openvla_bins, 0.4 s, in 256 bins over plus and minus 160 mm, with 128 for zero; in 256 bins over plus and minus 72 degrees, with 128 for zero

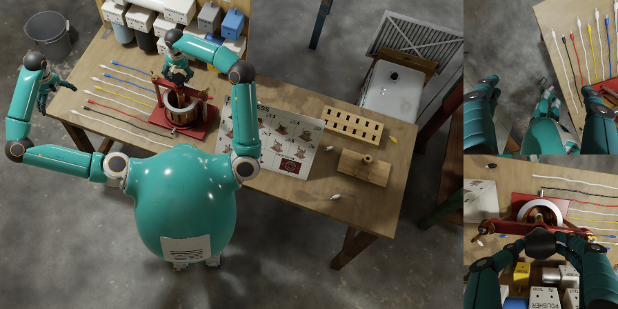R -218 -309 1785, -5 45 89, -98 -20 4, 44, tips 0 -33 145, 12 28 146, -12 29 146. L -672 -212 1706, -2 43 90, 72 -62 31, 126, tips 0 75 145, 12 -74 147, -12 -74 147. Base. Camera 1771, 3 -44 -90

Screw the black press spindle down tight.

128 128 128 128 128 128 109 128 101 137 128 152 135 128 153 135 128 128 128 128 128 128 255 128 128 128 128 128 128 128 128 128 128 128 128
